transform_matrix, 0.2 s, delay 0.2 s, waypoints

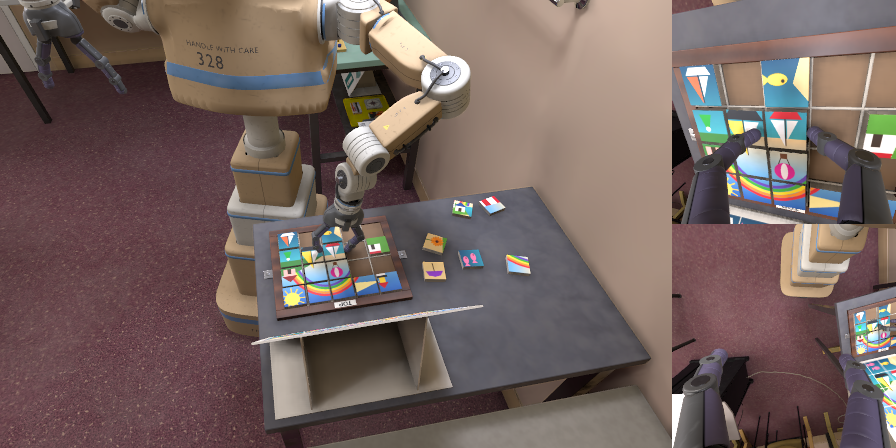R 351 -209 434, 0 0 -100, 0 100 0, 126, tips 0 -74 146, 0 74 147. L 371 269 35, 6 -20 -98, -30 93 -21, 53, tips 0 35 146, 0 -35 146. Base. Camera 1008 372 860, -65 -10 -75, -14 99 -1
right matrix: -1.000 0.000 -0.001 0.351 0.000 1.000 0.000 -0.209 0.001 0.000 -1.000 0.434; gripper: 0.126; thumb: 0.000 -0.074 0.146; index: 0.000 0.074 0.147
left matrix: -0.952 -0.300 0.059 0.371 -0.306 0.931 -0.198 0.269 0.004 -0.207 -0.978 0.035; gripper: 0.053; thumb: 0.000 0.035 0.146; index: 0.000 -0.035 0.146
base: 0.000 0.000 0.000

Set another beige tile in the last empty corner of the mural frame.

right matrix: -1.000 0.000 0.000 0.352 0.000 1.000 0.001 -0.209 0.000 0.001 -1.000 0.434
left matrix: -0.952 -0.300 0.059 0.371 -0.306 0.931 -0.199 0.269 0.005 -0.208 -0.978 0.041; gripper: 0.061; thumb: 0.000 0.042 0.146; index: 0.000 -0.042 0.146
